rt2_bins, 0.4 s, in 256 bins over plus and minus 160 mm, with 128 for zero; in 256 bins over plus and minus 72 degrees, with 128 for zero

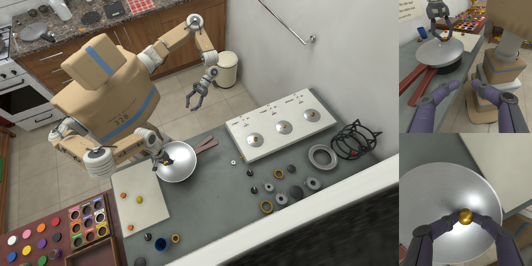R 331 -78 930, 0 0 -100, -93 -38 0, 16, tips 0 -17 145, 0 16 146. L 265 252 1005, -10 -84 -53, -99 12 0, 18, tips 0 18 146, 0 -17 147. Base. Camera 772 -217 1970, -33 33 -88, 81 59 -8

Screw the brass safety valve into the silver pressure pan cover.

0 128 128 128 128 128 49 251 128 128 128 128 128 128 128 128 128 128 128 128 218 128 128 128 128 128 128 128 128 128
